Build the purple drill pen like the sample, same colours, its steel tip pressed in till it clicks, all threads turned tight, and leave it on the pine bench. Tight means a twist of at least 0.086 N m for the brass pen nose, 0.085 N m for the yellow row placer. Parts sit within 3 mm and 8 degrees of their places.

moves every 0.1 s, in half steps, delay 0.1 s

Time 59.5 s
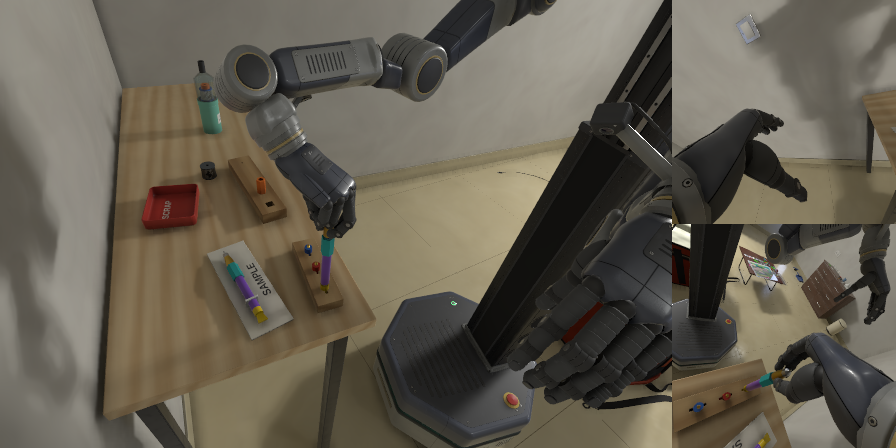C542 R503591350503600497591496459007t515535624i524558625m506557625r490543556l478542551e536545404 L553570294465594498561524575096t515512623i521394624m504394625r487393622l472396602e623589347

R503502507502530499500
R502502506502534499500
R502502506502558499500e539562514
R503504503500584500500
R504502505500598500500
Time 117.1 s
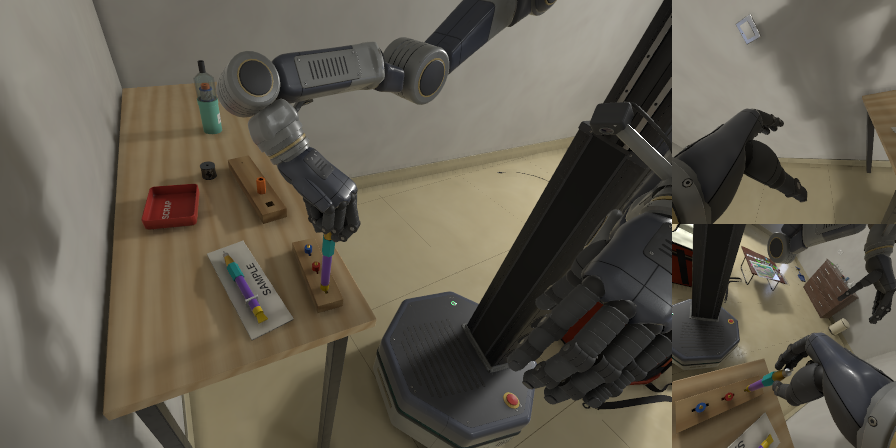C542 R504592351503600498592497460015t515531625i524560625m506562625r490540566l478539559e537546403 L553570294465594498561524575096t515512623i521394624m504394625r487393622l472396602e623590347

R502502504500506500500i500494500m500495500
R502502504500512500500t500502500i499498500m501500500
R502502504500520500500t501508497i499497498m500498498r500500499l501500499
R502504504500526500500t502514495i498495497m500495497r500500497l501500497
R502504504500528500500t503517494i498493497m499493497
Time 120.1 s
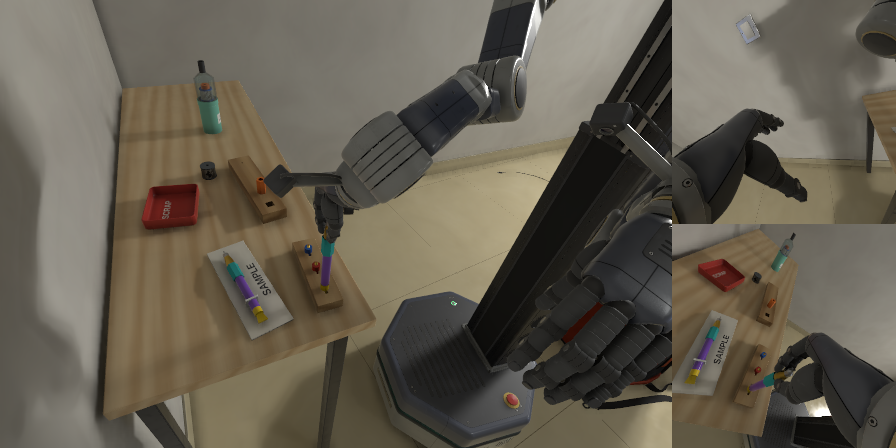C542 R504593351498600504476496597008t514535624i523556625m506558625r489542556l478542551e562545381 L553570294465594498561525575096t515512623i521394624m504394625r487393622l472396602e623589347

R501500502t503513496i499494498r500501500
R501498502t501506499i500497499m500497499
R501496502t500499500i500501500m500501500r500499500
R502496504500496500500t500498500i500502500m500502500r500499500
R502496504500486500500t500497500i499503500m500503500
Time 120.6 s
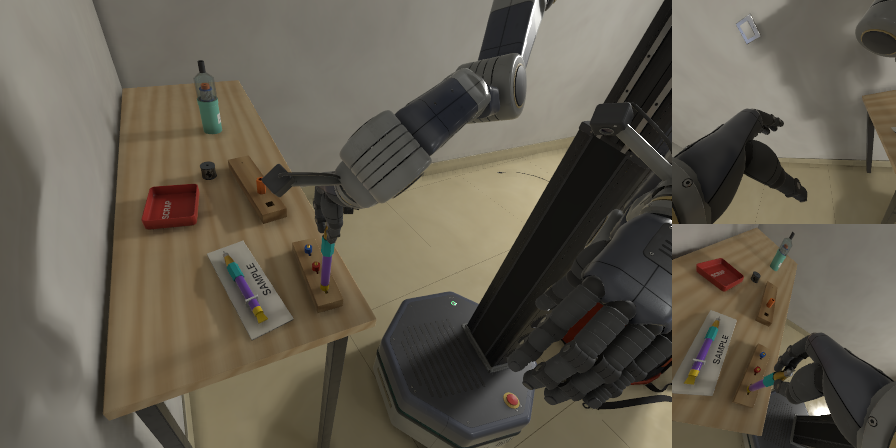C542 R504593351499600504475496597011t514533624i524558625m506560625r490542556l478542551e563545382 L553570294465594498561524575096t515512623i521394624m504394625r487393622l472396602e623589347

R503494503500476500500t500497500i499504500m500504500
R503494503500472500500t501495500i500507500m500505500r500499502l500500502
R503496503500466500500t501497500r500499506l500499503
R501500502500444500500t501498500r500499505l501498506
R501500502500418500500i500502500m501501500l501499503e548582545
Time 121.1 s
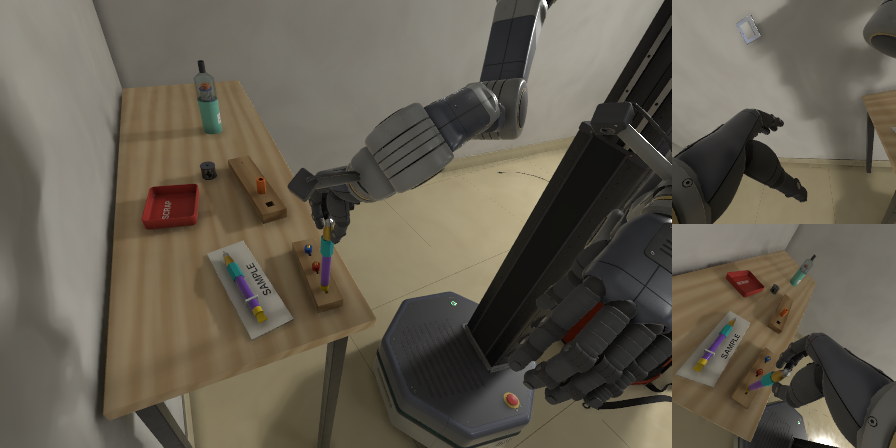C542 R504592351498600503444496583022t515528624i524565625m506566625r490541561l478540554e570557386 L553570294465594498561524575096t515512623i521394624m504394625r487393622l472396602e623589347

R504500505500402500500r500500502l501498503
R504498505500396500500r500500502l501499503
R502496504500396500500r500500502
R500498504500396500500r500500502l500500502
R500498504498394501500r500500502
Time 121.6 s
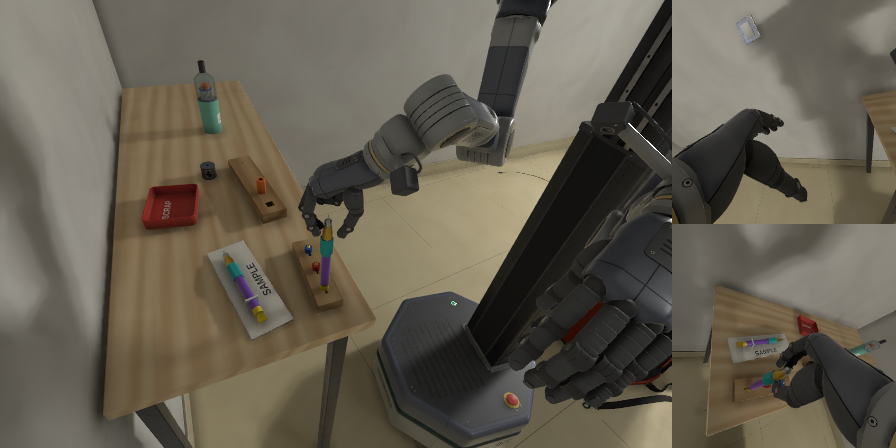C542 R504593351497600500400497501023t515528624i523566625m507566625r490541564l479539558e578577404 L553570294465594498561524575096t515512623i521394624m504394625r487393622l472396602e623590346

R500498504498394501500r500500502l500500501
R500498504500394500500
R500498504500394500500
R500498504498394501500
R499498503498394501500
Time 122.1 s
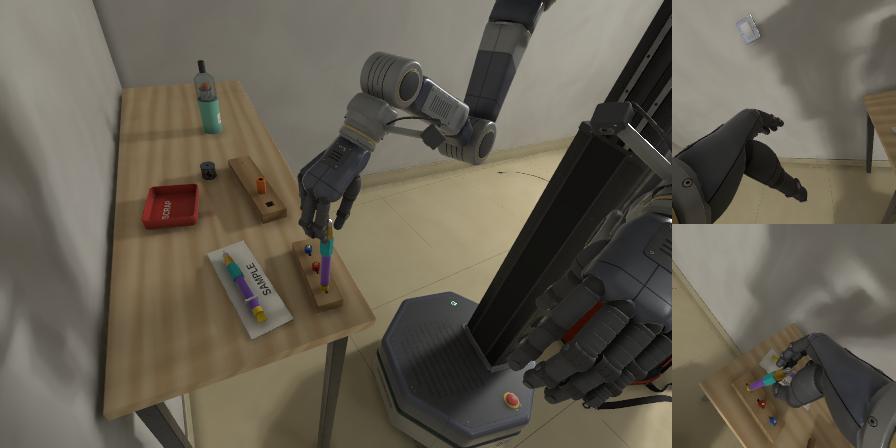C542 R504592351498600498437497422023t515528624i523566625m507566625r490540566l479539559e574581413 L553570294465594498561525575096t515512623i521394624m504394625r487393622l472396602e623590346

R499498503499394498500e433464481
R499498503501394497500
R498498501500394500500
R499498503500394500500
R499496503500398500500
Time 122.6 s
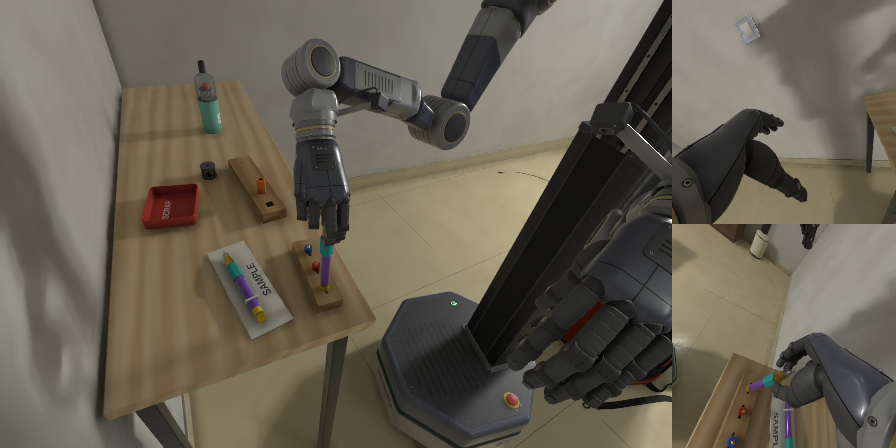C542 R504593351501600497541497409023t515528624i523566625m507566625r490540566l479539559e552568409 L553570294465594498561525575096t515512623i521394624m504394625r487393622l472396602e623589347

R499496503500404500500
R501498502499416498500
R503500501499430498500
R503500503500452500500
hold
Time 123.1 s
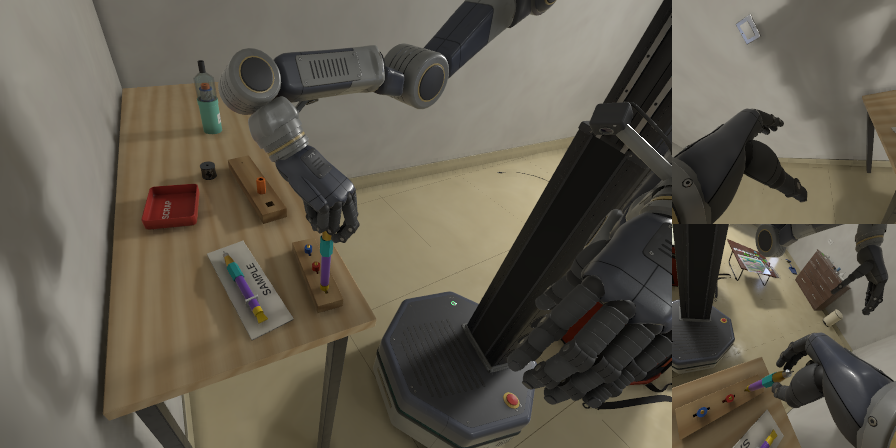C542 R503592351503600499590496456023t515528624i523566625m507566625r490540566l479539559e538549404 L553570294465594498561525575096t515512623i521394624m504394625r487393622l472396602e623589347

R503500503498496501500
hold
R502500504500500500500
R501498502
R503498501
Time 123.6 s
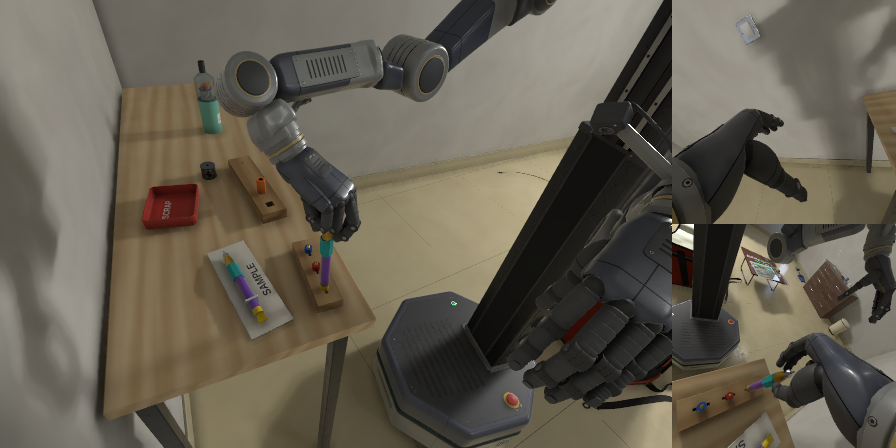C542 R503592351503600498592496460023t515528624i523566625m507566625r490540566l479539559e537545403 L553570294465594498561525575096t515512623i521394624m504394625r487393622l472396602e623589347

hold
Rt500504500i500496500m500496500
R501500502t500505500i500495500m500495500
R497500499i500495500m500495500
Rt500504500i500495500m500495500
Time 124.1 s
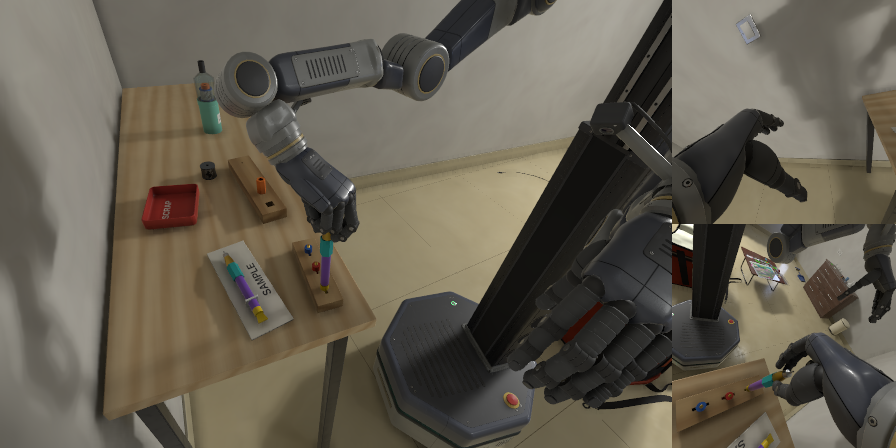C542 R503593351503600499592496460015t515532624i523562625m507561625r490540566l479539559e536544403 L553570294465594498561525575096t515512623i521394624m504394625r487393622l472396602e623589347

R499500503t500504500i500495500m500495500
Rt500504500i500495500m500495500
Rt500501500i500499500m500499500
R503502503500506500500t501508497i499497498m499498498r500500499l500500499
R503504503500512500500t502514495i499494497m499495497r500500497l501500498
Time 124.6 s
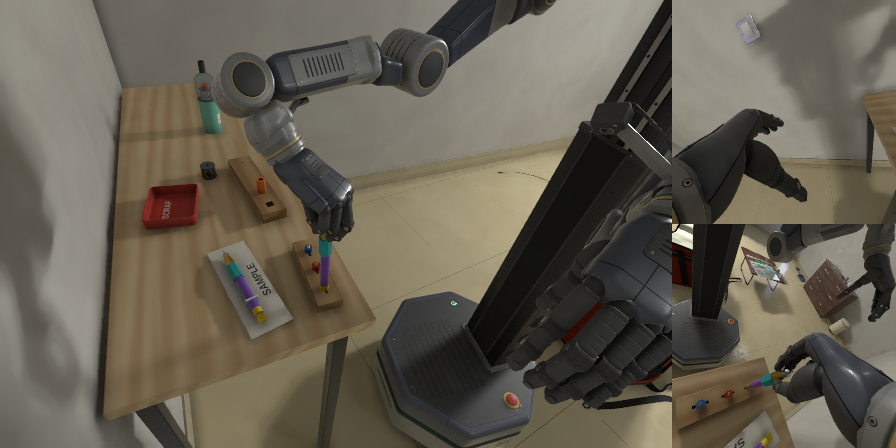C542 R503593351503600499591497458010t515533625i524559626m506558625r490540566l479539559e536544403 L553570294465594498561525575096t515512623i521394624m504394625r487393622l472396602e623589347

R503502503500520500500t502517494i499492497m499493497l501500497
R504502505500526500500t502514495r500500497
R504504505500528500500i498491497r500500497l501501497
R503504503500534500500
R503504503500556500500r500500497l500500498
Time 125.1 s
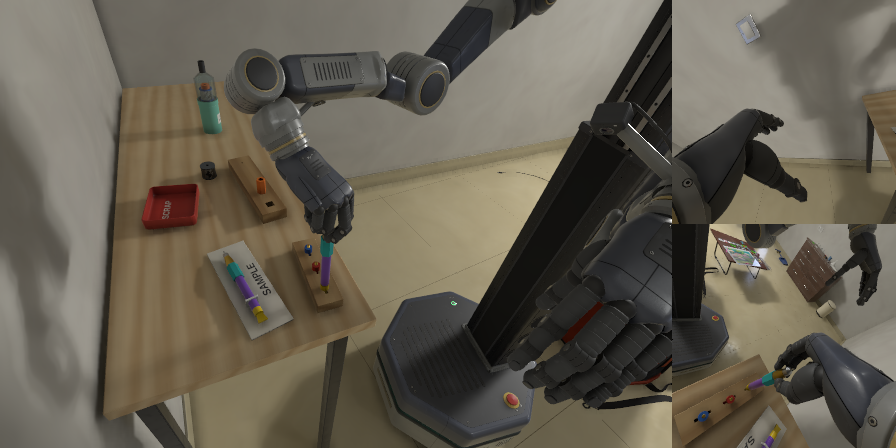C542 R503593351503600498578497438007t514536623i524559625m506557625r490540561l479540555e541555406 L553570294465594498561525575096t515512623i521394624m504394625r487393622l472396602e623589347

R503504503500578500500l500500498e562580517
R506504504500592500500t503513496r500501497l500500498
R507504506500602500500
R507504506500606500500
R506504504500606500500r500501498l500501499
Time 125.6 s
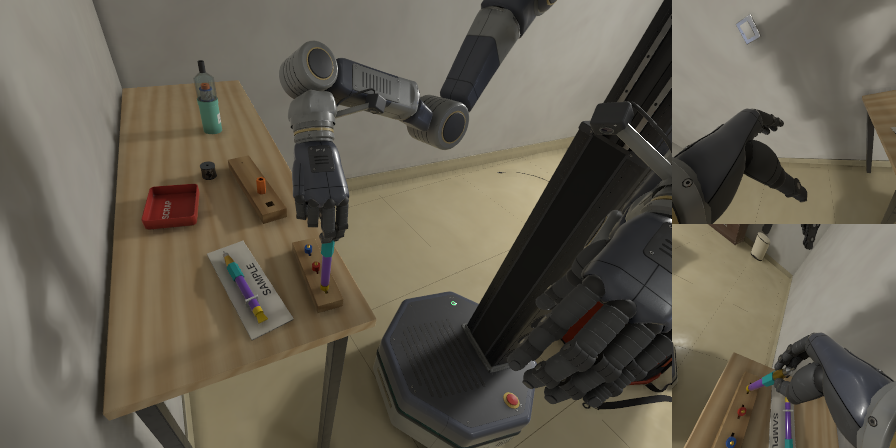C542 R504593351500600496503496400007t514536623i524559625m506556625r490541558l479540553e560575411 L553570294465594498561525575096t515512623i521394624m504394625r487393622l472396602e623590346

R503504503500604500500
R503504501500604500500
R503504501500606500500t504513496m500495498r499501499l500501499e556516499
R503504501500606500500
R502504499500606500500
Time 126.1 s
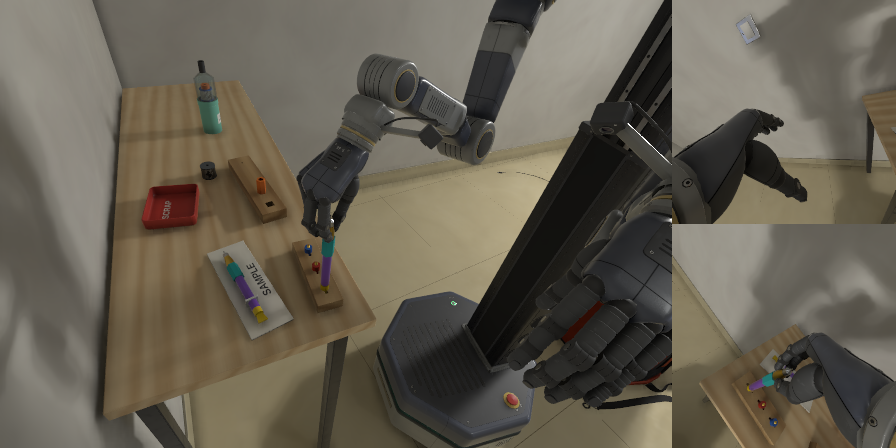C542 R504593351498600497425497434007t514535624i524559625m506556625r490542556l478541551e574581414 L553570294465594498561525575096t515512623i521394624m504394625r487393622l472396602e623590346

R504504498503606501500
R502504499503606501500
R502504499500606500500
R502504499500606500500
R501504502502606499500
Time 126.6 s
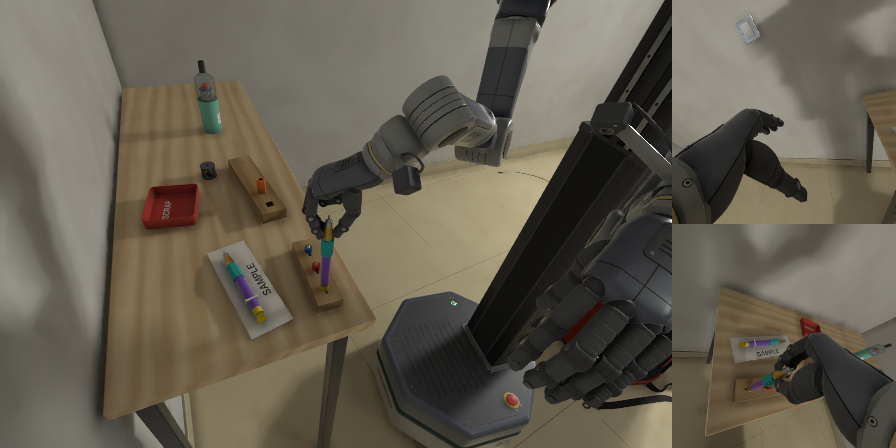C542 R504593351497600500407497536007t514535624i524559625m506556625r489543556l478541551e577573398 L553570294465594498561525575096t515512623i521394624m504394625r487393622l472396602e623590346

R501504502502604499500
R501504502502600499500
R501504502502588499500i497490497
R502504504500572500500
R503502503500548500500
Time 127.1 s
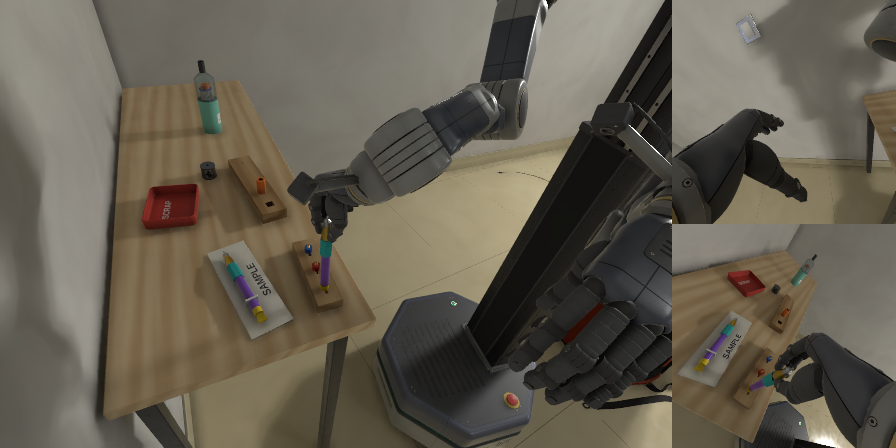C542 R504593351498600503466496594007t514535624i524559625m506556624r489543556l478541551e565550382 L553570294465594498561525575096t515512623i521394624m504394625r487393622l472396602e623590346

R503502503499522498500
hold
hold
R503502503t503510497i499492497m500497498
R503500503t501504499i500497499m500499499
R503498503t500499500i500501500m500501500
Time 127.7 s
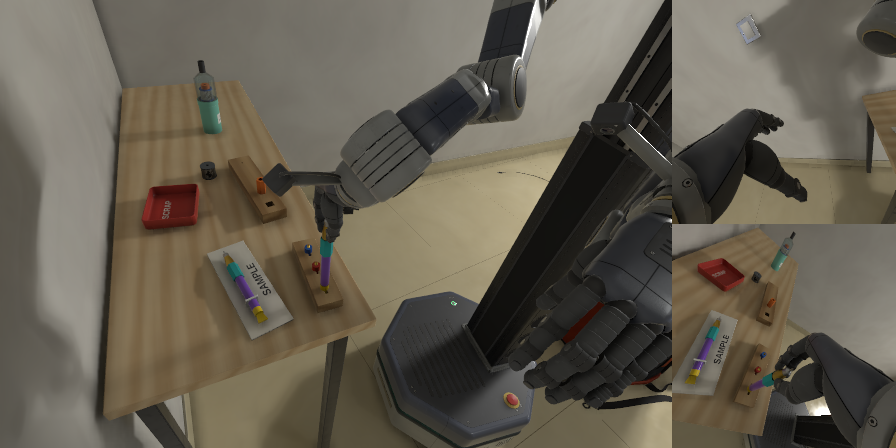C542 R504593351499600503475497597007t514535624i524559625m506556624r489543556l478541551e563546382 L553570294465594498561525575096t515512623i521394624m504394625r487393622l472396602e623590346

R503496501500498500500t500498500i499502500m500502500
R503496501500488500500t500497500i499503500m500503500
R503496503500476500500t500496500i499504500m500504500
R503496503500472500500t500494500i500506500m500508501r500500503l500500503
R502496504500466500500t501496501i500504500r500499504l500499503
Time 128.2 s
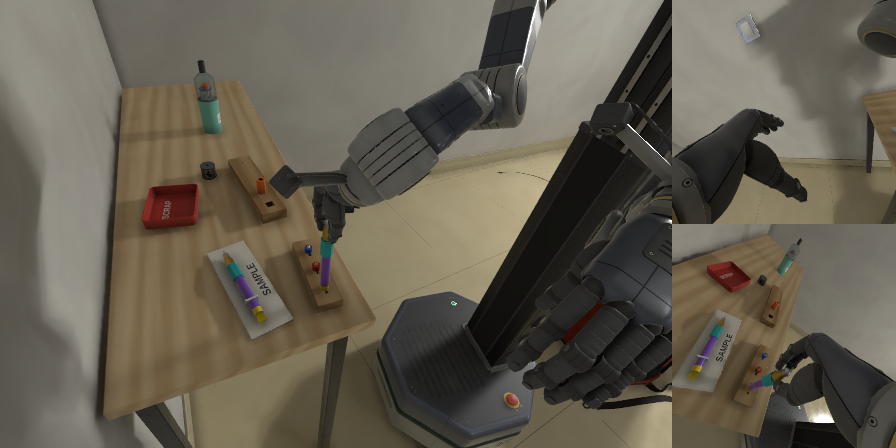C542 R504593351499600503467497594014t514531624i523563626m506560624r489543556l478541551e565549382 L553570294465594498561524575096t515512623i521394624m504394625r487393622l472396602e623590346

R502498504500442500500i501502500r500498507l501498506
R502500504500418500500m501501500r500499504l501499504e550582546
R504500505500404500500r500501504l500500503
R502498506501398502500r500500502l500500502
R502496504501394502500r500500502
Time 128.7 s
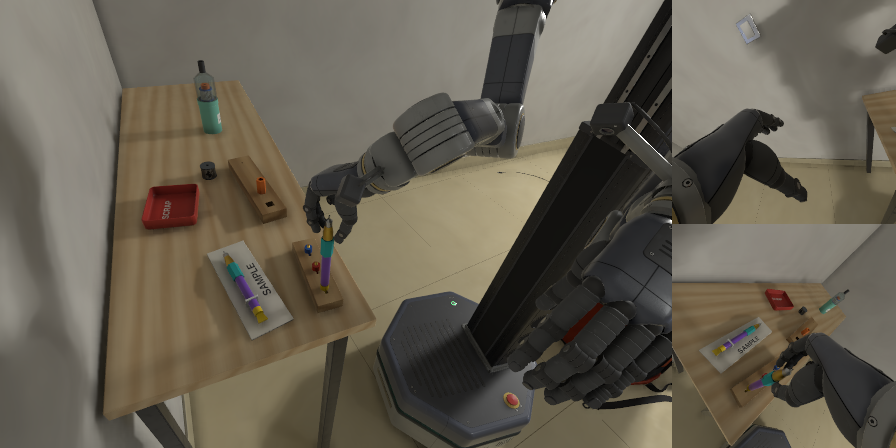C542 R504593351498600501413497549024t515527625i524567626m506566625r490542563l478540557e577571396 L553570294465594498561524575096t515512623i521394624m504394625r487393622l472396602e623590346

R502496504500394500500
R502498504500394500500r500500501l501500501
R500498504500394500500r500499501
R500498504498394501500
R500498504498394501500r500499501
